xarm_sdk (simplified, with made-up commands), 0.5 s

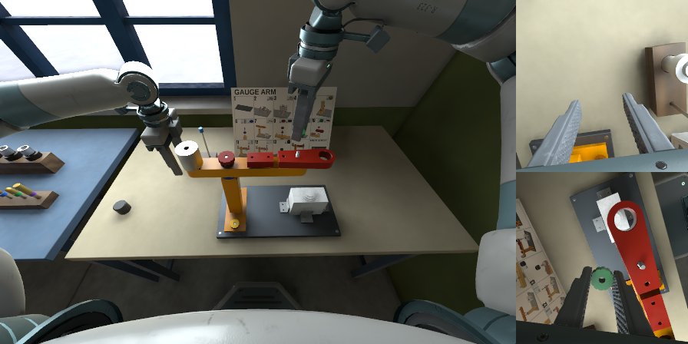R 486 -102 299, 1 0 -100, -88 47 0, 29. L 520 258 141, 0 0 -100, 100 1 0, 57. Base. Head 0 50. Camera 133 1 564, 64 0 -77, 0 -100 0
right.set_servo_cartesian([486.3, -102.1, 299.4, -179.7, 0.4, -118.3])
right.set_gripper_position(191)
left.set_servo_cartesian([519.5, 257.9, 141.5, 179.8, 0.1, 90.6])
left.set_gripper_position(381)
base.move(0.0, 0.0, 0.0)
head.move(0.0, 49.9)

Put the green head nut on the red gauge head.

right.set_servo_cartesian([428.7, -95.2, 311.7, -179.9, -0.2, -109.9])
right.set_gripper_position(1)
left.set_servo_cartesian([520.1, 257.8, 141.5, 179.8, 0.0, 90.6])
base.move(-0.1, 0.0, 0.0)
